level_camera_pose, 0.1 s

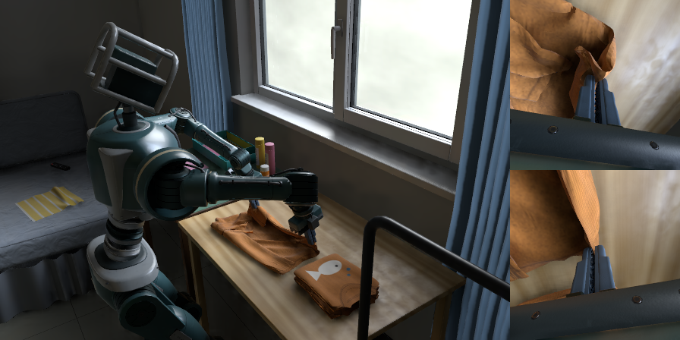R 147 878 1293, 22 97 13, 76 -25 60, 3. L -43 860 1525, 21 97 12, 77 -24 60, 4. Base. Camera 1674, -2 42 91, 100 5 0
R537719573522597513576475560003 L489715631521597512577476560004 B500500500

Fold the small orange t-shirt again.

R534720572527595515575469559000 L486716629526595514573470561000
